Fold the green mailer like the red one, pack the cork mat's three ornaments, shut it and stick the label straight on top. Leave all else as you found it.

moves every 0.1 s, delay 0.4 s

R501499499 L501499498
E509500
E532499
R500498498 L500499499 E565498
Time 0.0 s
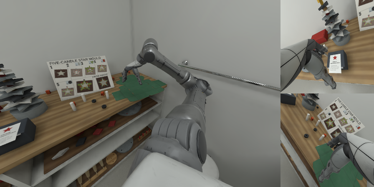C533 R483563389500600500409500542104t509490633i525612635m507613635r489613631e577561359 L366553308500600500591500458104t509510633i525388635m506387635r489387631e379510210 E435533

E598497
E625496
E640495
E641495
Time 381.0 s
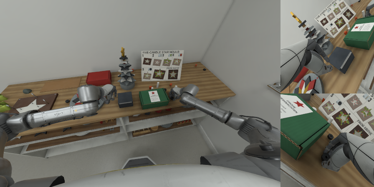C550 R570665381500600500467500594024t515528634i525569636m506569635r489563632e624600283 L451626353505599513467514407005t516464634i517434636m507453581r489457571e361582281 E494550

Rt500497500i500503500m500503500r500504500
Rt499494500i500508500m500508500r500508500
Rt499492500i500511500m500511500r500511500
Rt499493500i500510500m500510500r500512500
Rt499496500r500512500
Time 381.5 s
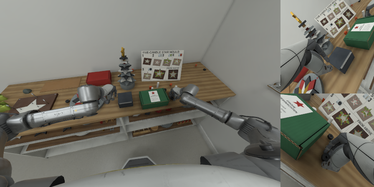C550 R570665381500600500467500594028t515526634i525571636m506571636r489565632e624600283 L451626353505599513467514407005t516464634i517434636m507453581r489457571e361582281 E494550

Rt500499500
hold
Rt500501500
hold
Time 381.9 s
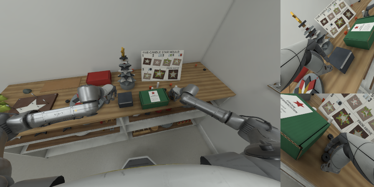C550 R570665381500600500467500594048t513518634i525582636m506582636r489578632e624600283 L451626353505599513467514407005t516464634i517434636m507453581r489457571e361582281 E494550

hold
R500483499
R500467499
R500459499
R502458499t500499500i500501500m500501500r500501500
R508457500t500498500i500502500m500502500r500503500
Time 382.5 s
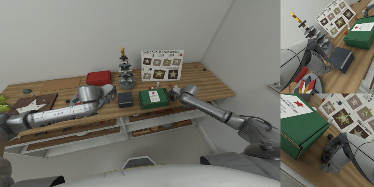C550 R570665381500600500467500594049t513518634i525583636m506583636r489584632e624600283 L451626353505599513467514407005t516464634i517434636m507453581r489457571e361582281 E494550

R515456500t500499500i500501500m500501500r500501500
R523456500t499496500i500504500m500504500r500504500
R528456501t500499500i500501500m500501500r500501500
R531457501t499496500i500504500m500504500r500504500
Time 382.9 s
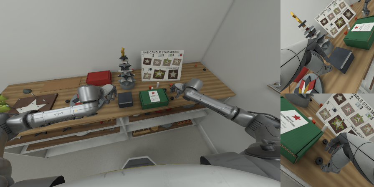C550 R570650381500600500467500595049t513518634i525584636m506584636r489584632e629592284 L451626353505599513467514407005t516464634i517434636m507453581r489457571e361582281 E494550

R528460501t499494500i500506500m500506500r500506500
R517474500t499493500i500507500m500507500r500507500
R506490499
hold
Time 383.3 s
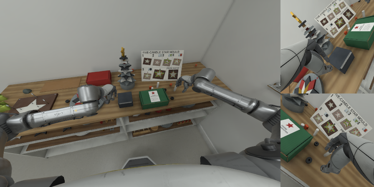C550 R580631382500600500467500595055t513515634i525587636m506587636r489587632e637578283 L451626353505599513467514407005t516464634i517434636m507453581r489457571e361582281 E494550

hold
R499499499 Lt500502500i500498500
Lt499506500i499495500
Lt498509500i499491500
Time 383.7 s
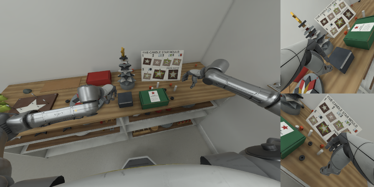C550 R587620382500600500467500594068t512509634i525593636m506593636r489594632e641568282 L451626353505599513467514407005t516464634i517434636m507453581r489457571e361582281 E494550

Lt498510500i499489500
Lt498511500i500489500
Lt498511500i500489500
Lt498511500i500489500
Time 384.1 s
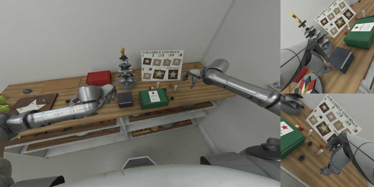C550 R588620382500600500467500595069t512508634i525594636m506594636r489594632e641568281 L451626353505599513467514407008t516466634i517433635m507453581r489457571e361582281 E494550

hold
hold
hold
hold
